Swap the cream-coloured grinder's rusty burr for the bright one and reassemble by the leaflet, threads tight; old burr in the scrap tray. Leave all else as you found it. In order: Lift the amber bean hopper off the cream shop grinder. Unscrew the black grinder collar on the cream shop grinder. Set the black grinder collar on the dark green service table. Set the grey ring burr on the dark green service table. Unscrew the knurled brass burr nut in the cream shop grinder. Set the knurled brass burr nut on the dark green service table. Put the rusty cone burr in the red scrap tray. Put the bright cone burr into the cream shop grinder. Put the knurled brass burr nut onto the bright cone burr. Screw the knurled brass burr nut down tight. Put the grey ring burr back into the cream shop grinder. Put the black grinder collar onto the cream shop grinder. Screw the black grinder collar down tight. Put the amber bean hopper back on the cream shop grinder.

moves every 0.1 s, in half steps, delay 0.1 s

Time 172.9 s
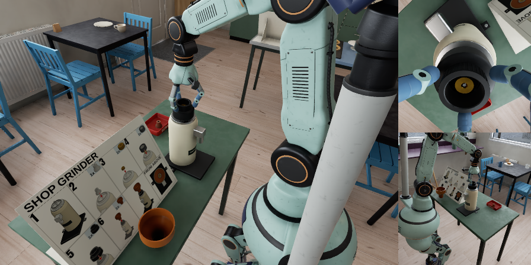C541 R491617424500600500400500497064t500460647i535520647m465520647e549518370

R500500500499392498500
R500500500498392501500
R500500500498402501500
R500500500500438500500
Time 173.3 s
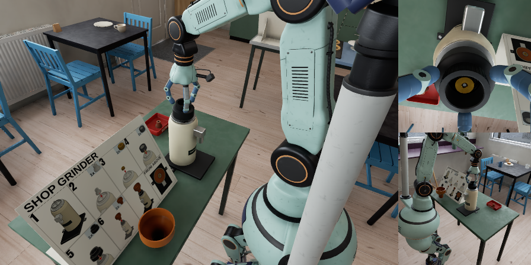C541 R491617424500600500434500425064t500460647i535520647m465520647e549518370

hold
R500500500500496500500
hold
hold
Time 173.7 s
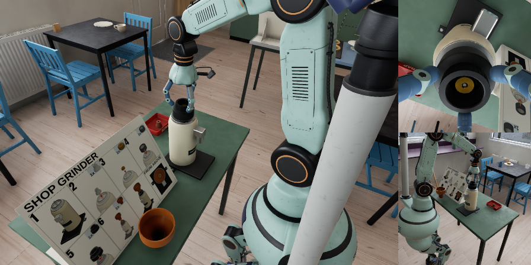C541 R491617424500600500449500414064t500460647i535520647m465520647e549518370

R500500500500486500500t500505500i495497500m505497500
R500500500500472500500m509494500
R500500500500478500500t500505500i495497500
R500500500500490500500t500505500i495497500m504498500
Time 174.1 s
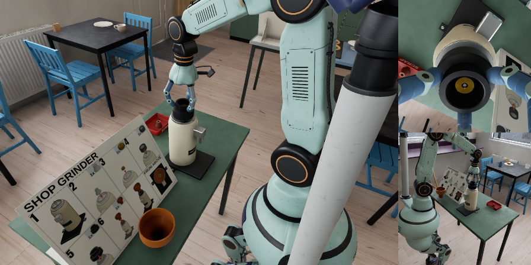C541 R491617424500600500460500408054t500465647i531518647m470517647e549518371

R500500500500500500500t500505500i499500500m500501500
R500500500500510500500t500516495i480489492m520489492
R500500500502534499500t500530486i463479477m538479477
R500500500502560499500t500538478i454474465m546473464
